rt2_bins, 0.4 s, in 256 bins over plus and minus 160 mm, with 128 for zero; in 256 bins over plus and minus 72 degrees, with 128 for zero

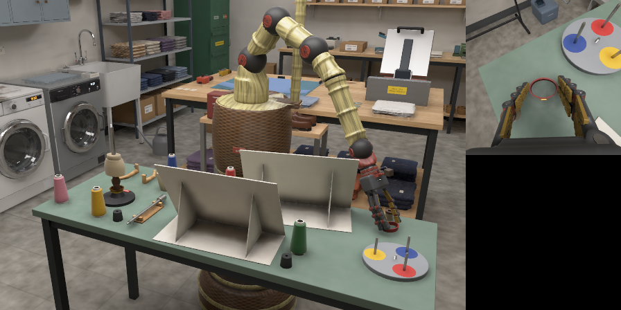R 435 651 38, 32 47 -82, 82 -57 -1, 67. Base. Camera 1934 559 805, -89 -30 -35, -32 95 1

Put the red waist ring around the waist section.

0 128 128 191 128 128 128 144 128 128 128
